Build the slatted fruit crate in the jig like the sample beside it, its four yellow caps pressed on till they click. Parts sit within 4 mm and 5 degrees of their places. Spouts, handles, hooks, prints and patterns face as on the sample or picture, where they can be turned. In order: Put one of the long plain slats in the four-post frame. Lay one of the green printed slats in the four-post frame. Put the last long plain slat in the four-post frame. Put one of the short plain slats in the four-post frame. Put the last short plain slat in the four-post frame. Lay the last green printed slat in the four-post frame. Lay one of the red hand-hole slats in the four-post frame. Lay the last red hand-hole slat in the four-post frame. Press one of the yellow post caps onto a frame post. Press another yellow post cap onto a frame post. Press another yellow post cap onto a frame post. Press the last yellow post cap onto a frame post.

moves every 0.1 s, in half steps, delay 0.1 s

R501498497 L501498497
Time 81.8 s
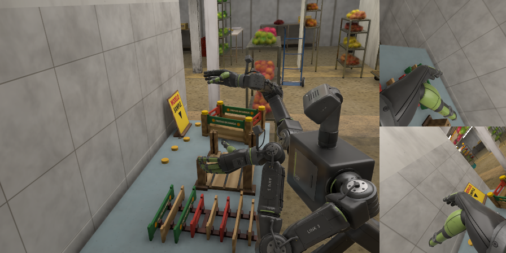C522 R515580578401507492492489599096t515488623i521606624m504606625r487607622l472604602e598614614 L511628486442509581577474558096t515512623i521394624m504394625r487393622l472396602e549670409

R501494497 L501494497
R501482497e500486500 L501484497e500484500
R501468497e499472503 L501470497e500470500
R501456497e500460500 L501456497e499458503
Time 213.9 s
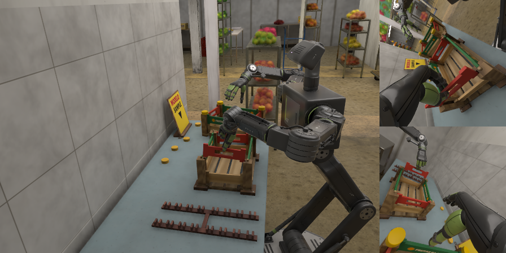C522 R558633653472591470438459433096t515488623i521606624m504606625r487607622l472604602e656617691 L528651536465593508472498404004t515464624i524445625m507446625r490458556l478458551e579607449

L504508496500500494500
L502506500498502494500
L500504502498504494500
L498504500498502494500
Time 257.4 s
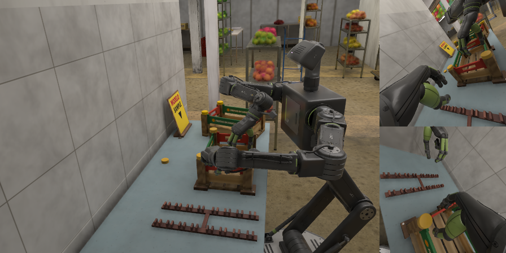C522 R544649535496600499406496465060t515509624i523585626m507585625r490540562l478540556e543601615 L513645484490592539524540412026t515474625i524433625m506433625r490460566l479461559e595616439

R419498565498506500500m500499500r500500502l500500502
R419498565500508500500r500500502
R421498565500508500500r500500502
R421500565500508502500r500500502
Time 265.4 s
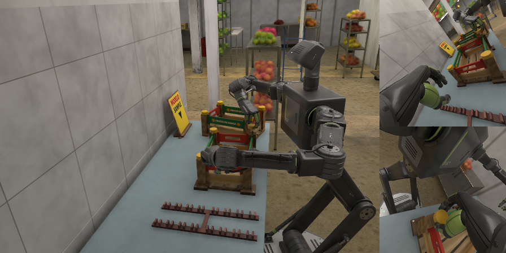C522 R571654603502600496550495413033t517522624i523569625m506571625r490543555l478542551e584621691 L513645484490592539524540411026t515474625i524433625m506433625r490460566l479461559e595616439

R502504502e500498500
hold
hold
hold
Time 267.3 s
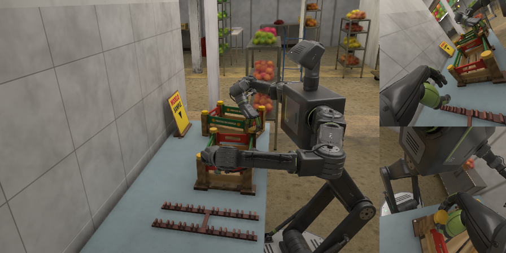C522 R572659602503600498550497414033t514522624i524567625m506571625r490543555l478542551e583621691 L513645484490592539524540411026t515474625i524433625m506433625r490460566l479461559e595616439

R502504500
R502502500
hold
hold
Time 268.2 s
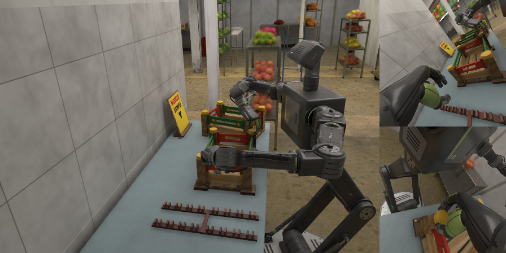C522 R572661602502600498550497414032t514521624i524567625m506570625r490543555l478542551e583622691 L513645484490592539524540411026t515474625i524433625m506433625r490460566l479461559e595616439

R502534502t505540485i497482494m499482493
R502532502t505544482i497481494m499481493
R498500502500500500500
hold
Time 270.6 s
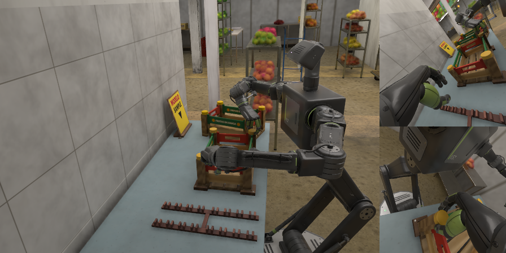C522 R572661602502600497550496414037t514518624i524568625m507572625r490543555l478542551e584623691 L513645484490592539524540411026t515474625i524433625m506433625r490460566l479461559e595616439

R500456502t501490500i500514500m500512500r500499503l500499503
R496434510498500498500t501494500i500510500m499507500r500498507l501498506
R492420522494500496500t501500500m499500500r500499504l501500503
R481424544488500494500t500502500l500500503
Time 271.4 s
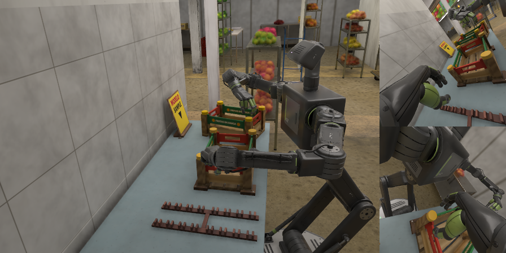C522 R566637614509598484550482415058t515510624i524583625m506583625r490540564l478540558e591618694 L513645484490592539524540412026t515474625i524433625m506433625r490460566l479461559e595616439

R475464556486500492500r500500502
R481472544490500492500
R488480530492500494500l500499501e500496500
R494488518e500494500
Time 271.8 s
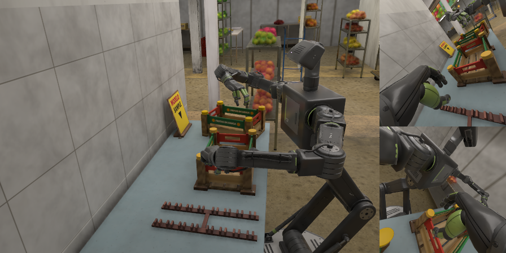C522 R560629626516595472548468418058t515510624i524583625m506583625r490540566l479540559e595618696 L513645484490592539524540411026t515474625i524433625m506433625r490460566l479461559e595616439

R498492510498500498500e498498500
R500496504e496500500
Re496500500
hold
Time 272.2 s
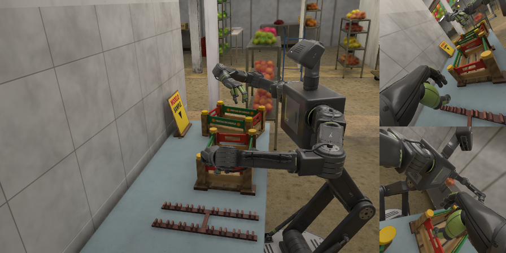C522 R559627629518594470547465419058t515510624i524583625m506583625r490540566l478539560e595618696 L513645484491592539524540411026t515474625i524433625m506433625r490460566l479461559e595615439

hold
hold
hold
hold
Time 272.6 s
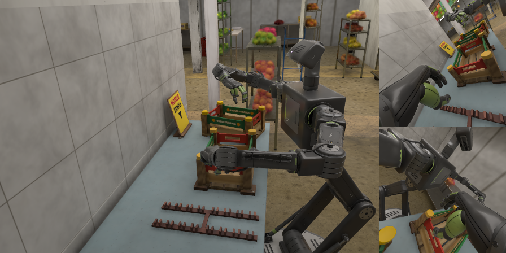C522 R559627629518594470547465419058t515510624i524583625m506583625r490540566l478539560e595618696 L513645484490592539524540411026t515474625i524433625m506433625r490460566l479461559e595615439

hold
hold
hold
hold
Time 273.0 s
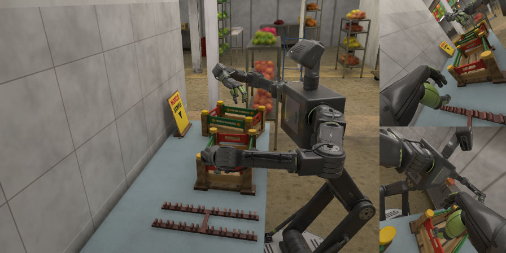C522 R559627629518594470547465419058t515510624i524583625m506583625r490540566l478539560e595618696 L513645484490592539524540411026t515474625i524433625m506433625r490460566l479461559e595615439

done
